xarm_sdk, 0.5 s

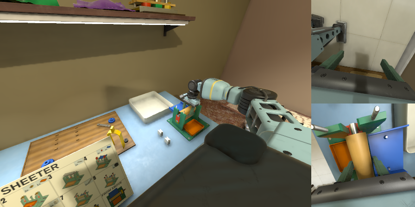R 461 -577 941, 1 9 -100, 100 2 2, 56. L 14 324 417, -1 0 -100, 2 100 0, 110. Base. Camera 106 -49 1442, 67 -46 -59, -57 -82 0
right.set_servo_cartesian([460.7, -577.0, 941.2, 179.1, -5.1, 91.1])
right.set_gripper_position(436)
left.set_servo_cartesian([13.9, 323.7, 417.2, -179.7, -0.5, 179.0])
left.set_gripper_position(850)
base.move(0.0, 0.0, 0.0)

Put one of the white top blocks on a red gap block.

right.set_servo_cartesian([460.8, -576.9, 973.7, 179.2, -5.1, 89.9])
left.set_servo_cartesian([13.8, 323.5, 417.1, -179.7, -0.5, 179.0])
base.move(-0.1, 0.1, 0.0)
